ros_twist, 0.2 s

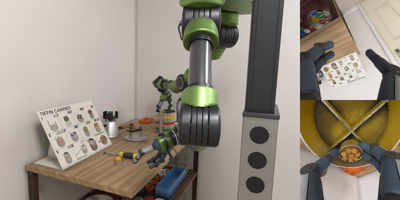R 547 -709 961, 15 -12 -98, 62 79 0, 43, tips 0 -31 145, 12 27 146, -12 32 147. L 279 219 952, 69 5 -72, 35 85 40, 66, tips 0 42 146, 12 -41 147, -12 -40 147. Base. Camera -119 1088 1342, 39 -91 -15, -92 -40 2

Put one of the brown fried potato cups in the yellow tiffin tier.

right_twist: {linear: {x: 0.000, y: 0.001, z: -0.002}, angular: {x: 0.00, y: 0.00, z: 0.00}}
right_gripper: {position: 0.049}
right_thumb: {thumb_x: 0.000, thumb_y: -0.017, thumb_z: 0.001}
right_index: {index_x: 0.000, index_y: 0.017, index_z: 0.000}
right_middle: {middle_x: 0.000, middle_y: 0.016, middle_z: 0.001}
left_twist: {linear: {x: 0.000, y: 0.000, z: 0.000}, angular: {x: 0.00, y: 0.00, z: 0.00}}
left_gripper: {position: 0.066}
left_thumb: {thumb_x: 0.000, thumb_y: 0.000, thumb_z: 0.000}
left_index: {index_x: 0.000, index_y: 0.000, index_z: 0.000}
left_middle: {middle_x: 0.000, middle_y: 0.000, middle_z: 0.000}
cmd_vel: {linear: {x: 0.000, y: 0.000}, angular: {z: 0.00}}
